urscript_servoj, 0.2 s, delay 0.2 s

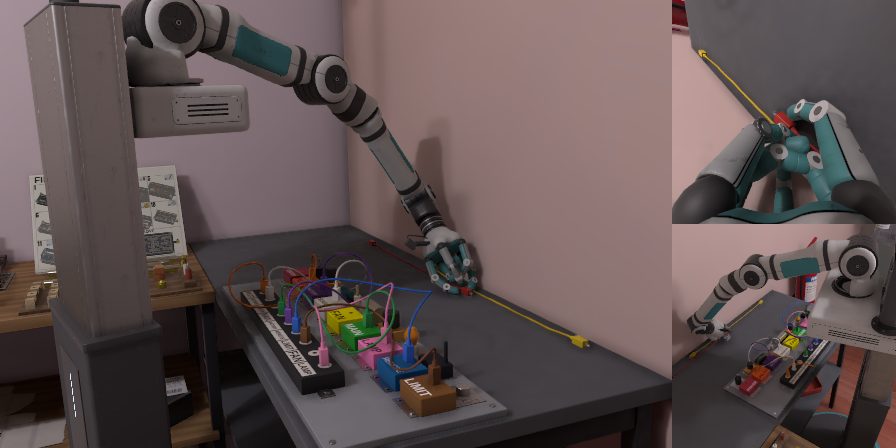R joints -4 99 42 -51 63 -2, 662 -126 19, -10 -70 -71, 73 43 -53, 20, tips 0 11 131, 19 -7 147, -14 -19 85, -12 17 147, 15 8 111. Torso joints 937. Base. Camera -326 -1103 445, 54 82 -19, 83 -56 -4
servoj([-0.0769, 1.7320, 0.7302, -0.8864, 1.0943, -0.0305])
rq_move(222)
set_thumb([0.000, 0.011, 0.131])
set_index([0.019, -0.007, 0.147])
set_middle([-0.014, -0.019, 0.085])
set_ring([-0.012, 0.017, 0.147])
set_little([0.015, 0.008, 0.111])
set_torso([0.937])
set_base([0.000, 0.000, 0.0000])

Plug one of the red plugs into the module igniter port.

servoj([-0.0749, 1.7375, 0.7248, -0.8885, 1.0919, -0.0316])
rq_move(217)
set_thumb([0.000, 0.018, 0.123])
set_index([0.020, -0.004, 0.146])
set_middle([-0.013, -0.017, 0.093])
set_ring([-0.013, 0.017, 0.146])
set_little([0.019, 0.006, 0.103])
